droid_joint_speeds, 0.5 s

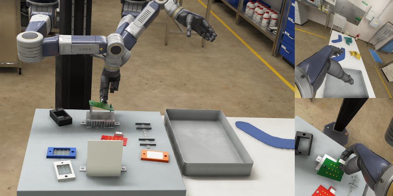R joints 20 83 -88 91 97 -94 -86, 405 -57 89, 35 -19 -92, -86 32 -39, 20, tips 14 29 124, 24 63 125, 7 64 126, -10 42 57, -22 41 52. L joints -36 71 46 134 -54 -91 34, 451 334 345, 85 -12 -51, -11 -99 5, 96, tips 15 12 123, 21 -106 124, 4 -106 125, -13 -107 122, -28 -104 102. Torso joints 588. Base. Camera 1785 -678 815, -78 46 -42, 47 88 10

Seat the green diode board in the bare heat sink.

[-0.12, 0.01, -0.03, -0.17, 0.06, -0.11, -0.01, 0.78, 0.000, 0.000, 0.000, 0.000, 0.000, 0.000, 0.000, 0.000, 0.000, 0.000, 0.001, 0.008, 0.001, -0.004, 0.010, 0.00, 0.00, 0.00, 0.00, 0.00, 0.00, 0.00, 0.00, 0.000, 0.000, 0.000, 0.000, 0.000, 0.000, 0.000, 0.000, 0.000, 0.000, 0.000, 0.000, 0.000, 0.000, 0.000, 0.000, 0.000, 0.000, 0.000]
